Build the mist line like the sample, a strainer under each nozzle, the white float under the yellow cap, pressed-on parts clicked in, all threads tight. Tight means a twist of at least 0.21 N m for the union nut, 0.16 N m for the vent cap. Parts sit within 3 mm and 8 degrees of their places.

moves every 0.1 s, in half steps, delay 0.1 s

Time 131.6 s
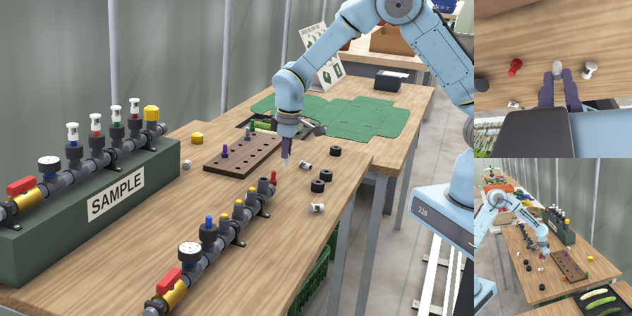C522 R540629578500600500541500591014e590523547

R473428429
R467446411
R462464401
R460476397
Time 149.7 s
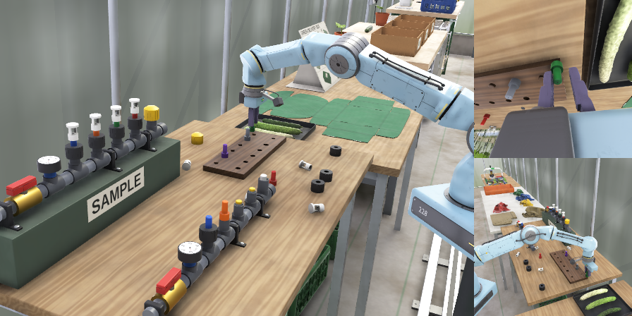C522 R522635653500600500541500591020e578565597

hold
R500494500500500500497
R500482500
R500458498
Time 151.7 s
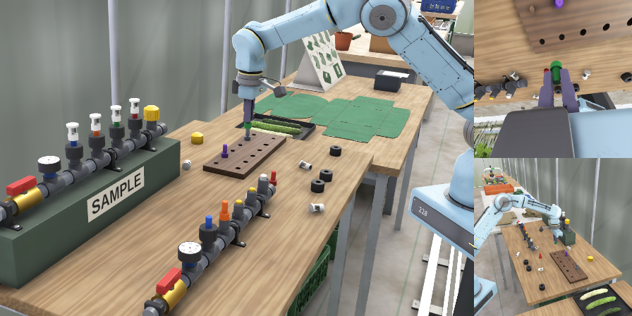C522 R514608579500600500541500591011e584530547

R489500382
R488500384
R490500384
R490500384
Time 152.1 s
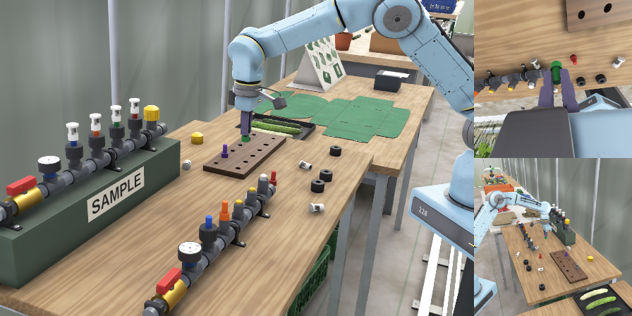C522 R512608553500600500541500591011e586529534

R489500382
R487500382
R488500384
R490504384
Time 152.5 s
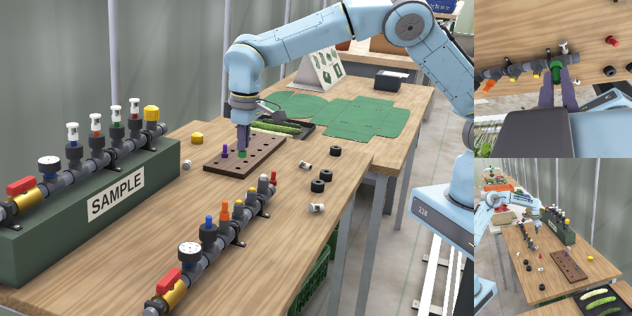C522 R509608528500600500541500591011e586531522

R490508386e498532440
R492514402
R493522422
R494526450
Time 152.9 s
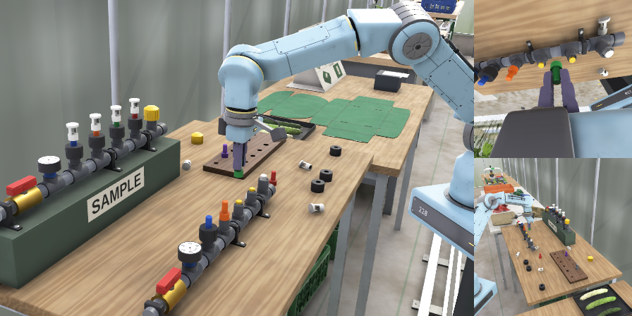C522 R506610501500600500541500591011e585540508

R497526474
R500518492
hold
R500500500
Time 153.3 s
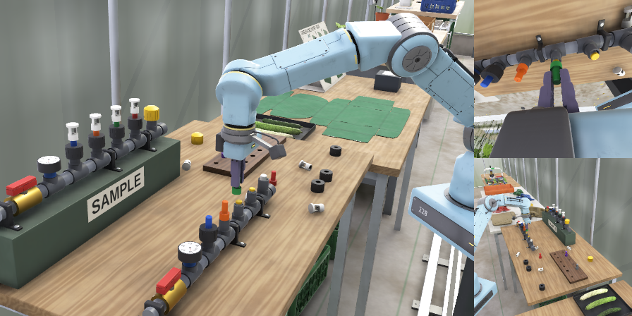C522 R506615496500600500541500591011e584542506

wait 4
R500500500500502500500
hold
hold
R504506498
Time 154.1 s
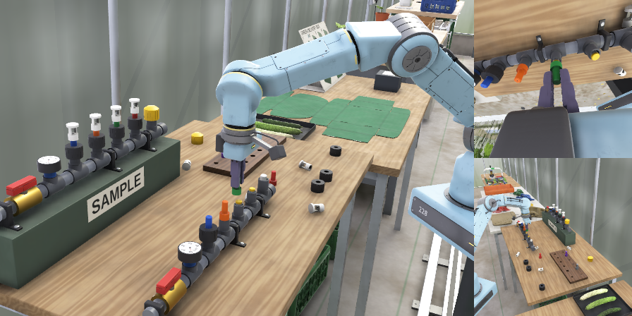C522 R506615496500600500542500591011e584542506

R508514496
R508516496
R504516498
R502518498
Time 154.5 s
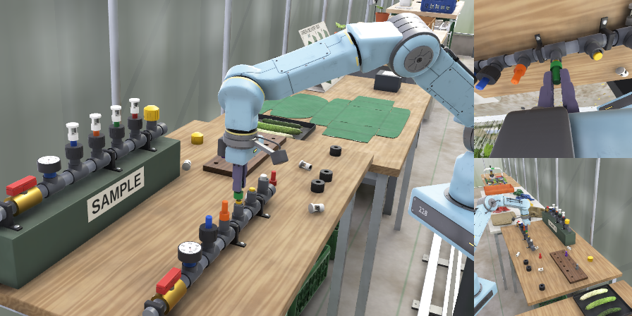C522 R507618496500600500542500591011e584542505

R500518500
R500512500
hold
hold
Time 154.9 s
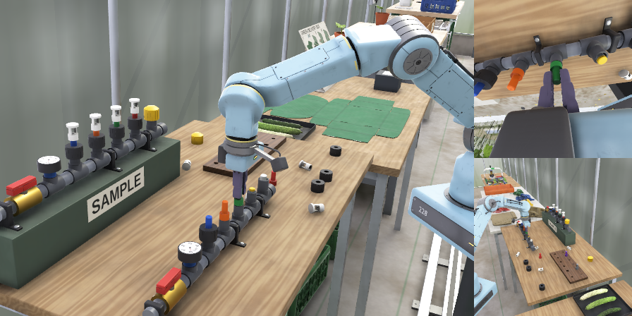C522 R507621495500600500542500591011e584543504

hold
R500500500500500500513
hold
hold
hold
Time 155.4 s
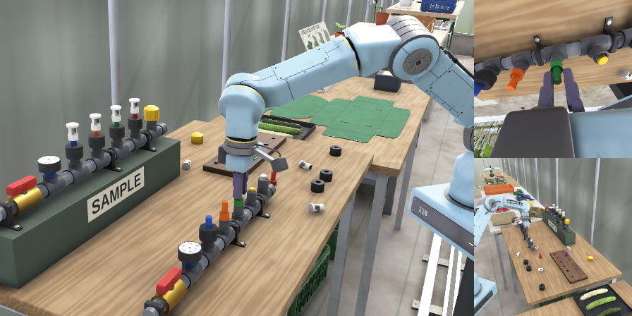C522 R507621495500600500542500591021e584543504

R500494500
R500482498
R500460502
R504436512
